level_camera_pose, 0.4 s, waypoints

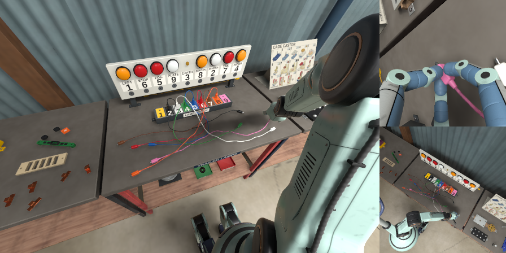R 444 504 518, 34 72 60, -49 68 -55, 6, tips 0 -8 143, 12 3 144, -12 4 144. Base. Head -18 50. Camera 567, 0 76 65, 100 0 0
R611626380534572560451568445006t500500500i500500500m500500500 B500500500 E500500

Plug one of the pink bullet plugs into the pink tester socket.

R601619390523583550418544464012t500516490i473488480m527488480
